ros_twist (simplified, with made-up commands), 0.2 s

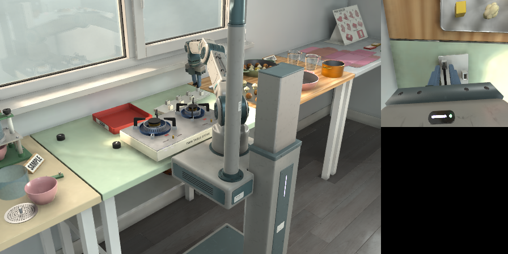R 669 -411 58, 1 -17 -99, -99 -11 1, 22. Base. Camera -801 1013 795, 66 -61 -44, -69 -73 -1

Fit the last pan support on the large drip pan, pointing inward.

twist: {linear: {x: 0.000, y: 0.000, z: -0.002}, angular: {x: -0.04, y: 0.01, z: 0.00}}
gripper: {position: 0.000}
cmd_vel: {linear: {x: 0.000, y: 0.000}, angular: {z: 0.00}}
